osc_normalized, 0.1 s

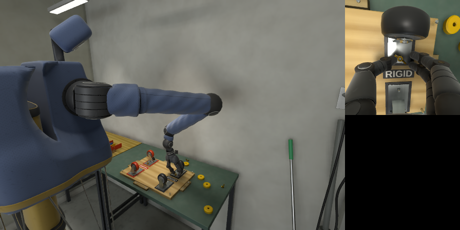R 682 -156 52, 21 -11 -97, 4 -99 13, 30, tips 0 -25 175, 15 28 178, -15 28 178. Base. Camera -248 -880 826, 75 61 -26, 63 -78 -1

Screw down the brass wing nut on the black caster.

[0.018, -0.008, -0.001, 0.000, 0.000, 0.000, 0.45, 0.000, 0.000, 0.000, 0.000, 0.000, 0.000, 0.000, 0.000, 0.000, 0.000, 0.000, 0.000]
